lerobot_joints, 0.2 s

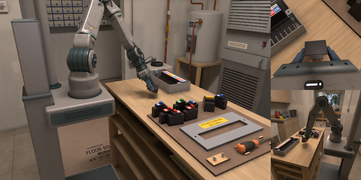R joints -58 39 -44 137 -13 -4 72, 469 51 64, 41 -28 -87, -56 -83 1, 74. Torso joints 529. Base. Camera -120 -970 521, 39 84 -38, 91 -42 0
{"j1.pos": -58.5, "j2.pos": 39.1, "j3.pos": -44.2, "j4.pos": 137.2, "j5.pos": -12.7, "j6.pos": -3.5, "j7.pos": 71.9, "grip.pos": 67, "t1.pos": 528.9, "forward.pos": 0.0, "left.pos": 0.0, "turn_left.pos": 0.0}

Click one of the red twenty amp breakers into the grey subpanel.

{"j1.pos": -38.9, "j2.pos": 31.1, "j3.pos": -25.0, "j4.pos": 132.8, "j5.pos": -18.1, "j6.pos": 5.5, "j7.pos": 66.0, "grip.pos": 58, "t1.pos": 528.8, "forward.pos": 0.1, "left.pos": 0.0, "turn_left.pos": 0.0}
